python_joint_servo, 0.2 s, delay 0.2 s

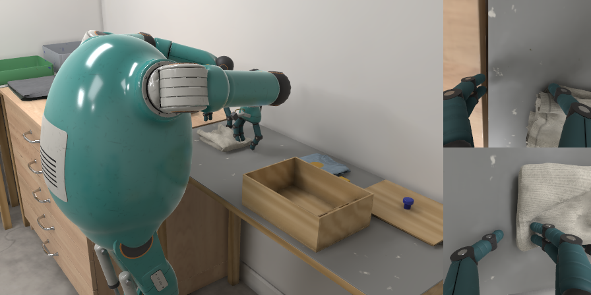R joints 87 12 -79 60 87 -73 -30, 483 100 24, -1 13 -99, -7 99 13, 45, tips 0 -32 146, 12 30 147, -12 31 146. L joints 72 58 -74 83 -101 82 -44, 509 307 26, -1 13 -99, 9 -99 -14, 105, tips 0 62 145, 12 -60 147, -12 -61 147. Torso joints 487. Base. Camera -517 -1110 677, 54 74 -40, 81 -59 1
right.servo_j([1.519, 0.210, -1.379, 1.048, 1.513, -1.275, -0.517])
right.gripper.move(0.045)
right.move_thumb(0.000, -0.032, 0.146)
right.move_index(0.012, 0.030, 0.147)
right.move_middle(-0.012, 0.031, 0.146)
left.servo_j([1.260, 1.009, -1.283, 1.450, -1.760, 1.432, -0.760])
left.gripper.move(0.105)
left.move_thumb(0.000, 0.062, 0.145)
left.move_index(0.012, -0.060, 0.147)
left.move_middle(-0.012, -0.061, 0.147)
torso.move(0.487)
base.move(0.000, 0.000, 0.000)

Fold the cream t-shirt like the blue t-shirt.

right.servo_j([1.524, 0.214, -1.376, 1.056, 1.514, -1.280, -0.512])
right.move_thumb(0.000, -0.031, 0.146)
right.move_index(0.012, 0.031, 0.147)
right.move_middle(-0.012, 0.030, 0.146)
left.servo_j([1.267, 1.013, -1.283, 1.455, -1.759, 1.441, -0.758])
left.move_thumb(0.000, 0.061, 0.146)
left.move_index(0.012, -0.061, 0.147)
left.move_middle(-0.012, -0.060, 0.147)
